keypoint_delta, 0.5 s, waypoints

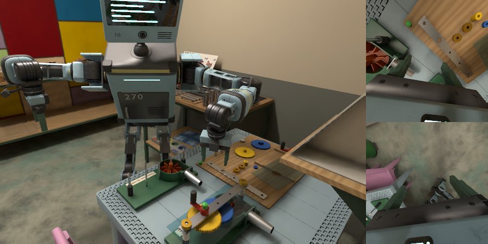R -559 377 823, 0 100 -1, -65 1 76, 110. L 136 488 753, 4 99 15, 95 0 -31, 76. Base. Camera 1308, 1 40 92, 100 -2 0

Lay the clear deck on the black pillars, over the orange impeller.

R500500500 L564512505495493432603494550 B500500500
